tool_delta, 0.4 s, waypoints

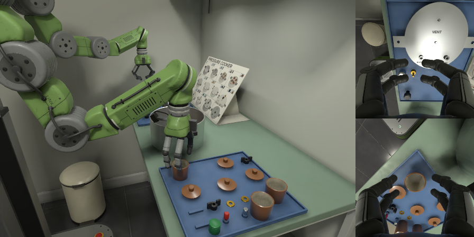R 2 387 570, 0 100 0, 36 0 93, 72, tips 19 -44 147, 18 44 147, -18 44 146, -18 -44 146. L -205 320 1290, 0 100 0, 96 0 29, 24, tips 18 20 131, 18 -20 131, -18 -20 131, -18 20 131. Base. Camera 465, 0 41 91, 100 1 0

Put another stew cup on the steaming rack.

R500500504500500500495t499504500i500496500m500495500r500505500 L500500500500500500501t500500500i500499500m500499500r500500500 B500500500
